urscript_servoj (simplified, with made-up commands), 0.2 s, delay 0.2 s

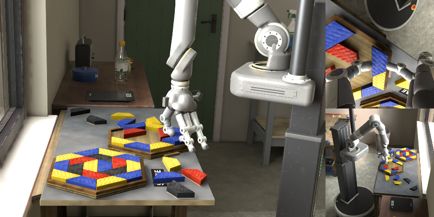R joints -9 40 44 136 -73 34 -51, 297 277 890, 0 0 -100, -86 52 0, 33, tips 0 -30 158, 30 112 167, 0 26 160, -30 118 163. Torso joints 836. Base. Camera -270 1809 1465, 36 -89 -28, -92 -39 5
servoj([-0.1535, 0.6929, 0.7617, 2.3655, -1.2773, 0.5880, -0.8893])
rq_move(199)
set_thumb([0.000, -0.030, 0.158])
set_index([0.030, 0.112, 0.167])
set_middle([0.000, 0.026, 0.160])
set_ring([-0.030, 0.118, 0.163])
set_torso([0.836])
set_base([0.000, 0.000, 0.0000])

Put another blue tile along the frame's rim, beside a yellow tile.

servoj([-0.1897, 0.7150, 0.7260, 2.3600, -1.3180, 0.5672, -0.8371])
rq_move(195)
set_thumb([0.000, -0.032, 0.158])
set_index([0.030, 0.114, 0.167])
set_middle([0.000, 0.028, 0.160])
set_ring([-0.030, 0.117, 0.164])
